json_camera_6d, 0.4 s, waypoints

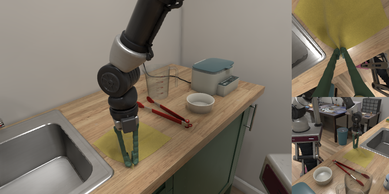R -43 182 526, 6 88 47, 94 -21 27, 2. Camera 422, -7 -88 -47
{"arm": {"position": [-0.043, 0.182, 0.526], "rotation": [-0.335, -0.429, 0.839, 0.940, -0.209, 0.268], "gripper": 0.002}}

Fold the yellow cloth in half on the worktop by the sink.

{"arm": {"position": [-0.034, 0.149, 0.520], "rotation": [-0.467, -0.392, 0.792, 0.884, -0.222, 0.412], "gripper": 0.002}}
